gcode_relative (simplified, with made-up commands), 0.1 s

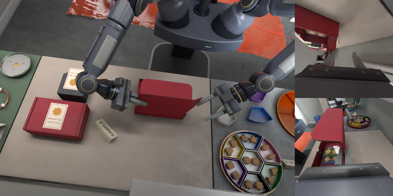R 595 -206 136, -9 87 -49, 99 10 1, 6. L 588 24 139, 45 -74 -50, 85 52 0, 54. Base. Camera 896 -189 811, -43 -1 -90, -17 98 7

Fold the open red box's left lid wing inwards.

T1 G91 G1 X0.0 Y0.0 Z0.0 A0.0 B0.0 C0.0 S0.0
T2 G91 G1 X-0.8 Y-8.1 Z0.3 A0.0 B0.0 C-3.5 S54.9
